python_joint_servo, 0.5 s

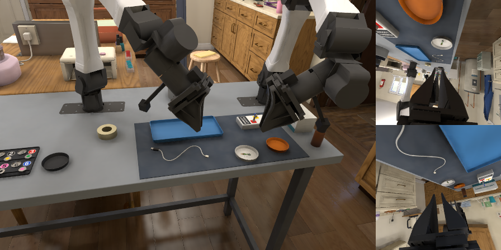R joints 42 1 120 17 73 -18, 330 -11 86, 28 65 -71, -91 40 0, 15. L joints 9 13 103 68 40 -95, 356 151 91, -16 -75 -64, 98 -21 0, 14. Camera 827 -125 420, -82 15 -55, 16 99 4
right.servo_j([0.725, 0.010, 2.101, 0.296, 1.272, -0.314])
right.gripper.move(0.015)
left.servo_j([0.150, 0.229, 1.793, 1.192, 0.692, -1.661])
left.gripper.move(0.014)

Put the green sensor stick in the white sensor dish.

finish()
